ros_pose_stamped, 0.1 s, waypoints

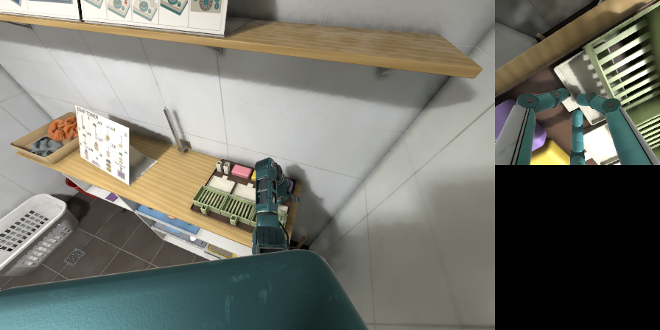R 216 471 826, -6 -9 -99, -100 -5 6, 23, tips 0 -26 153, 6 4 151, -23 13 152. Base. Head 83 49. Camera 40 78 1557, 8 65 -75, 99 -12 0
pose: {position: {x: 0.2159, y: 0.4713, z: 0.8260}, orientation: {x: 0.724, y: -0.687, z: 0.011, w: 0.052}}
gripper: {position: 0.0232}
thumb: {thumb_x: 0.0000, thumb_y: -0.0255, thumb_z: 0.1527}
index: {index_x: 0.0063, index_y: 0.0037, index_z: 0.1509}
middle: {middle_x: -0.0233, middle_y: 0.0135, middle_z: 0.1519}
base: {forward: 0.0000, left: 0.0000, turn_left: 0.000}
head: {pan: 1.448, tilt: 0.850}

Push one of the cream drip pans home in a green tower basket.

pose: {position: {x: 0.2159, y: 0.4714, z: 0.8260}, orientation: {x: 0.724, y: -0.687, z: 0.011, w: 0.052}}
gripper: {position: 0.0371}
thumb: {thumb_x: 0.0000, thumb_y: -0.0276, thumb_z: 0.1527}
index: {index_x: 0.0200, index_y: 0.0118, index_z: 0.1519}
middle: {middle_x: -0.0264, middle_y: 0.0159, middle_z: 0.1519}
